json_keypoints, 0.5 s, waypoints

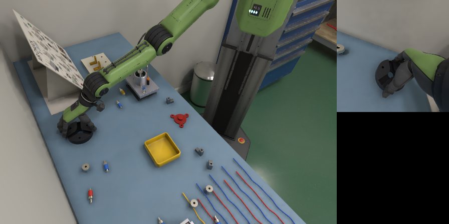R 671 -468 19, 7 6 -100, 68 -73 0, 96, tips 14 -8 124, 21 104 125, 3 102 125, -12 98 121. Base. Camera 1006 31 758, -60 -24 -76, -43 90 6
{"arm": {"points": [663.0, -475.0, 138.9, 631.3, -425.3, 19.4, 710.4, -510.2, 19.4], "thumb": [14.1, -8.0, 124.2], "index": [21.2, 104.2, 124.7], "middle": [3.5, 102.0, 125.4], "ring": [-12.3, 98.0, 121.4]}, "base": [0.0, 0.0, 0.000]}

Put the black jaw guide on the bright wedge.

{"arm": {"points": [663.4, -473.9, 155.0, 636.7, -430.5, 35.2, 705.0, -505.1, 35.6], "thumb": [16.6, 37.2, 125.0], "index": [20.1, 76.1, 128.5], "middle": [4.2, 84.8, 125.4], "ring": [-12.3, 90.7, 122.3]}}
